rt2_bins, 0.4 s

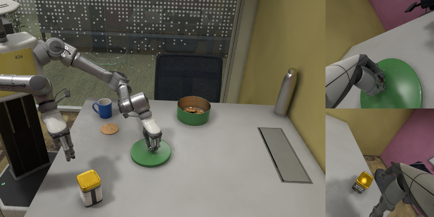R 702 -30 231, 1 0 -100, 99 -15 1, 104, tips 9 -10 133, 25 108 136, 7 112 135, -11 44 71. L 744 362 40, 2 1 -100, -100 6 -2, 11, tips 16 -36 135, 26 -65 136, 7 -62 135, -11 -45 63. Camera 1502 -314 906, -60 59 -53, 69 73 3

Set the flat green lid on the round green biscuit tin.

0 128 128 128 128 128 128 0 128 128 128 128 128 128 128 128 128 128 128 128 128 165 162 128 128 157 255 128 130 129 128 127 128 128 127 128 128 127 126
